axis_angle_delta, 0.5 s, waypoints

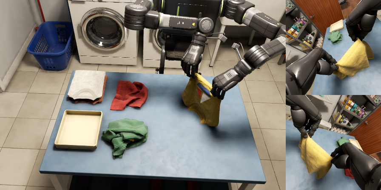R 425 31 209, 5 9 -99, 89 -46 0, 0, tips 12 48 123, 23 58 127, 2 53 128, -12 47 122, -27 49 109. L 528 132 208, -9 -5 -99, -47 88 0, 0, tips 20 -39 125, 22 -55 127, 5 -52 124, -13 -47 121, -28 -49 109. Base. Camera 1363 -101 1034, -68 -7 -73, -12 99 2

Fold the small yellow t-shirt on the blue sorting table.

right position: 0.6 -0.9 -4.2; rotation: 0.51 0.83 0.23 0.1; thumb: 1.0 4.0 -2.7; index: -0.4 -2.9 -1.4; middle: 0.3 -1.9 -1.1; little: 0.0 0.0 0.0
left position: 0.6 -0.8 -4.2; rotation: 0.19 0.97 -0.15 0.1; thumb: 0.2 -4.6 -3.0; index: -0.4 3.3 -1.8; middle: 0.1 1.1 -0.6; ring: 0.0 0.0 0.0; little: 0.0 0.0 0.0
base: 0.0 0.0 0.0
